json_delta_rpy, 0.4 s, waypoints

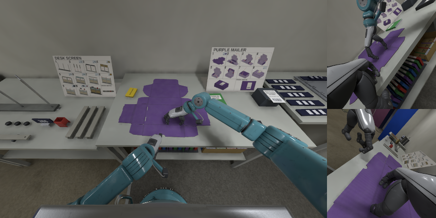R 500 -63 17, 0 1 -100, 17 98 1, 57, tips 13 11 124, 22 83 125, 4 84 125. L 349 32 22, 7 -2 -100, -96 26 -7, 29, tips 16 -17 107, 16 -78 108, 6 -44 74. Base. Head 0 50. Camera 151 0 560, 64 0 -77, 0 -100 0

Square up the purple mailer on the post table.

{"right": {"position": {"x": 7.3, "y": -9.7, "z": 19.9}, "rotation": {"roll": -0.2, "pitch": 0.5, "yaw": -3.7}, "grip": 0.61, "thumb": {"thumb_x": 2.5, "thumb_y": -1.4, "thumb_z": 0.2}, "index": {"index_x": -0.5, "index_y": 0.2, "index_z": 0.1}, "middle": {"middle_x": -0.1, "middle_y": 0.2, "middle_z": 0.3}}, "left": {"position": {"x": 14.3, "y": 8.9, "z": 19.6}, "rotation": {"roll": 0.0, "pitch": 0.5, "yaw": 0.0}, "thumb": {"thumb_x": -0.2, "thumb_y": -0.5, "thumb_z": -0.2}, "middle": {"middle_x": -0.5, "middle_y": 0.4, "middle_z": -0.7}}, "head": {"pan": 0.2, "tilt": 0.0}}
